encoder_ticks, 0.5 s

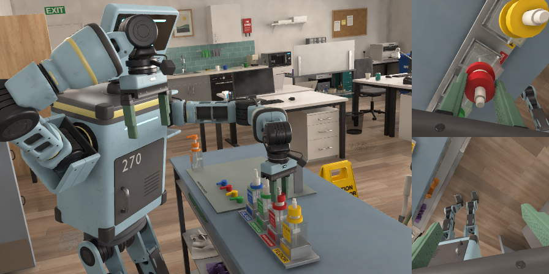R joints 146 50 -96 101 -55 111 -124, 361 -269 1335, 0 0 -100, 0 -100 0, 110. L joints 99 25 -91 81 -91 88 -151, 523 131 1014, -1 1 -100, -45 -89 0, 37. Torso joints 505. Base. Camera 886 -922 1515, -49 84 -25, 87 48 -9
3707,2616,952,3195,1423,3316,641,110,3169,2336,1009,2973,1010,3051,333,37,505,0,0,2048

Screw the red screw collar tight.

3707,2616,952,3196,1423,3317,641,110,3168,2338,1011,2977,1008,3049,206,32,505,0,0,2048
